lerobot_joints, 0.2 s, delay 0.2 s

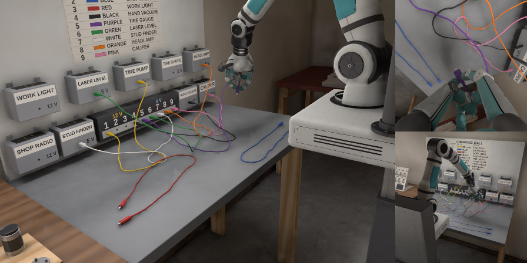R joints 15 15 118 -19 31 67, 556 -173 201, 23 -24 -94, 35 -88 31, 39, tips 0 28 99, 11 -2 145, 16 22 109, -16 22 108, -14 -2 147. Torso joints 752. Base. Camera -159 949 526, 60 -71 -36, -78 -63 -5
{"j1.pos": 14.7, "j2.pos": 15.5, "j3.pos": 118.0, "j4.pos": -19.0, "j5.pos": 31.2, "j6.pos": 67.3, "grip.pos": 25, "thumb_x.pos": 0.0, "thumb_y.pos": 28.3, "thumb_z.pos": 99.5, "index_x.pos": 11.4, "index_y.pos": -2.0, "index_z.pos": 145.4, "middle_x.pos": 16.0, "middle_y.pos": 21.7, "middle_z.pos": 108.6, "ring_x.pos": -16.1, "ring_y.pos": 21.7, "ring_z.pos": 108.3, "little_x.pos": -13.7, "little_y.pos": -1.8, "little_z.pos": 146.8, "t1.pos": 751.8, "forward.pos": 0.0, "left.pos": 0.0, "turn_left.pos": 0.0}

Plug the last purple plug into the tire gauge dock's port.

{"j1.pos": 15.2, "j2.pos": 16.1, "j3.pos": 116.3, "j4.pos": -15.1, "j5.pos": 30.6, "j6.pos": 72.0, "grip.pos": 25, "thumb_x.pos": 0.0, "thumb_y.pos": 28.2, "thumb_z.pos": 100.2, "index_x.pos": 1.3, "index_y.pos": -1.4, "index_z.pos": 139.8, "middle_x.pos": 16.0, "middle_y.pos": 21.8, "middle_z.pos": 108.7, "ring_x.pos": -16.1, "ring_y.pos": 21.8, "ring_z.pos": 108.3, "little_x.pos": -2.1, "little_y.pos": 0.1, "little_z.pos": 140.5, "t1.pos": 751.7, "forward.pos": 0.0, "left.pos": 0.0, "turn_left.pos": 0.0}
